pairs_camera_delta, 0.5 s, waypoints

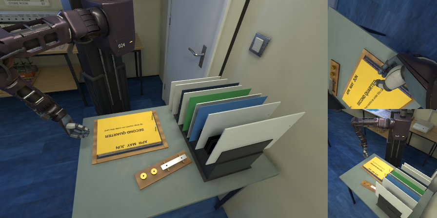R -356 107 690, 95 23 20, -30 85 43, 13, tips 13 26 104, 18 52 105, 3 53 105, -10 53 102, -23 54 92. Base. Camera 660, 6 -72 -70

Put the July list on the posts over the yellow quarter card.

position x=+56 y=-32 z=-44 rotation rx=-19.4 ry=-0.4 rz=-7.6 grip=-1 thumb thumb_x=+0 thumb_y=-1 thumb_z=-1 index index_x=+0 index_y=+0 index_z=+0 middle middle_x=+0 middle_y=+0 middle_z=+0 ring ring_x=+0 ring_y=+1 ring_z=+1 little little_x=+0 little_y=+0 little_z=+0 | base forward=+0 left=+0 turn_left=+0.0
